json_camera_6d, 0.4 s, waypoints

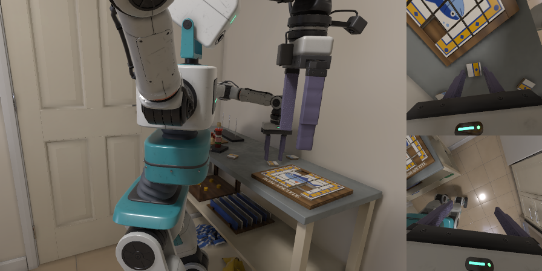R 173 -6 490, -4 96 26, -9 26 -96, 128. L 326 103 1195, -4 96 26, -100 -3 -6, 54. Base. Camera 433, 4 -96 -26
{"right": {"position": [0.173, -0.006, 0.490], "rotation": [0.995, 0.062, -0.076, -0.089, 0.255, -0.963], "gripper": 0.128}, "left": {"position": [0.326, 0.103, 1.195], "rotation": [0.046, 0.261, -0.964, -0.998, -0.029, -0.056], "gripper": 0.054}, "base": [0.000, 0.000, 0.000]}

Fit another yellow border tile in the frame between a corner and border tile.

{"right": {"position": [0.173, -0.006, 0.490], "rotation": [0.995, 0.062, -0.076, -0.089, 0.255, -0.963], "gripper": 0.128}, "left": {"position": [0.325, 0.119, 1.198], "rotation": [0.047, 0.262, -0.964, -0.998, -0.028, -0.057], "gripper": 0.054}, "base": [0.000, 0.000, 0.000]}
